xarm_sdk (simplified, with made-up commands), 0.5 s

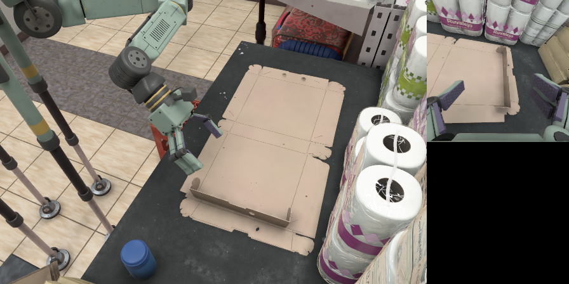R 470 -507 128, 39 -65 -65, -72 -66 23, 120. Camera 319 -957 735, 22 60 -77, 91 -41 -6
arm.set_servo_cartesian([470.2, -507.1, 128.3, 160.6, -46.2, -33.1])
arm.set_gripper_position(849)

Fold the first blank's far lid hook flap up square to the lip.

arm.set_servo_cartesian([464.9, -502.8, 129.7, 161.5, -46.4, -33.6])
